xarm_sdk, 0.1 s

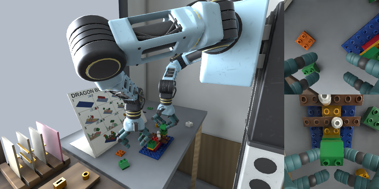R 282 5 56, 0 0 -100, 100 1 0, 26, tips 19 -21 109, 19 21 109, -19 11 105, -19 -11 105. L 332 211 51, 0 0 -100, -69 -72 0, 41, tips 19 29 113, 19 -29 113, -19 -28 112, -19 27 112. Base. Camera 11 646 421, 52 -81 -26, -84 -54 0
right.set_servo_cartesian([281.6, 4.6, 56.2, -179.8, 0.1, 90.8])
right.set_gripper_position(197)
right.move_thumb(18.5, -20.6, 109.2)
right.move_index(18.6, 21.4, 109.5)
right.move_middle(-18.6, 11.4, 104.8)
right.move_ring(-18.6, -11.5, 104.8)
left.set_servo_cartesian([332.0, 210.6, 51.2, 179.9, -0.1, -43.6])
left.set_gripper_position(312)
left.move_thumb(18.6, 28.5, 112.7)
left.move_index(18.6, -28.6, 112.8)
left.move_middle(-18.6, -27.9, 112.1)
left.move_ring(-18.6, 27.5, 112.2)
base.move(0.0, 0.0, 0.0)

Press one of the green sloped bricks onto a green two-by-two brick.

right.set_servo_cartesian([281.5, 5.4, 48.8, -179.8, 0.1, 90.8])
right.set_gripper_position(80)
right.move_thumb(18.5, -14.5, 106.2)
right.move_index(18.6, 10.4, 103.5)
right.move_middle(-18.6, 11.6, 104.9)
right.move_ring(-18.6, -11.7, 105.0)
left.set_servo_cartesian([331.9, 210.7, 51.2, 179.9, -0.1, -43.6])
left.set_gripper_position(313)
left.move_thumb(18.6, 28.4, 112.7)
left.move_index(18.6, -29.0, 112.6)
left.move_middle(-18.6, -28.5, 112.2)
left.move_ring(-18.6, 27.7, 112.3)
base.move(-0.1, 0.0, 0.0)
